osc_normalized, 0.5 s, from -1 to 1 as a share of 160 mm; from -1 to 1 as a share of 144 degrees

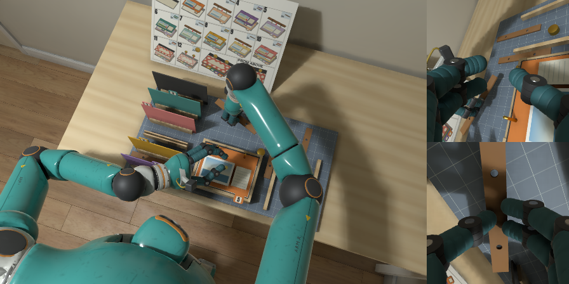R 560 -62 870, 1 -1 -100, -92 39 -1, 4, tips 0 -10 144, 12 11 146, -12 11 146. L 375 -65 991, 58 -72 -38, -70 -20 -68, 20, tips 0 19 146, 12 -18 147, -12 -18 146. Base. Camera 165 -121 1839, 29 10 -95, 31 -95 0

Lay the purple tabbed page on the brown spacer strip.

[-0.269, -0.099, 0.251, 0.002, 0.003, 0.066, 0.99, 0.000, 0.000, 0.000, 0.000, 0.000, 0.000, 0.000, 0.000, 0.000, 0.001, 0.456, 0.133, -0.023, 0.138, 0.008, 0.69, 0.000, 0.000, 0.000, 0.000, 0.000, 0.000, 0.000, 0.000, 0.000, 0.000, 0.000, 0.000]
